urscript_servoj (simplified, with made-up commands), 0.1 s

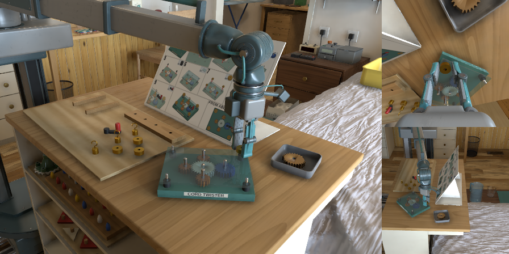R joints -10 85 248 248 0 -85 123, 986 173 55, 0 0 -100, 92 -39 0, 29. Torso joints 675. Base. Camera 1342 -390 430, -61 66 -44, 73 69 2
servoj([-0.1830, 1.4854, 0.248, 0.248, -0.0005, -1.4866, 2.1503])
rq_move(177)
set_torso([0.675])
set_base([0.000, 0.000, 0.0000])

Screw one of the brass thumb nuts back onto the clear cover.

servoj([-0.1831, 1.4857, 0.248, 0.248, -0.0008, -1.4865, 2.1543])
rq_move(154)
set_base([0.000, 0.000, 0.0001])
